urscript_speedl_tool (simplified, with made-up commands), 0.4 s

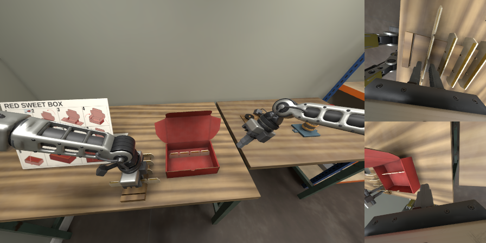R 250 424 322, -47 88 -5, 88 47 8, 0. L -168 494 202, -1 100 0, -8 0 100, 20. Base. Head -6 42. Camera 535, 0 67 74, 100 0 0

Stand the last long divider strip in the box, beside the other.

right: speedl(in_tool([0.000, 0.000, 0.000, 0.00, 0.00, 0.00]), a=5)
right: rq_move(255)
left: speedl(in_tool([0.000, 0.000, 0.002, 0.00, 0.00, 0.00]), a=5)
left: rq_move(254)
set_base([0.000, 0.000, 0.000])
set_head([0.00, 0.00])
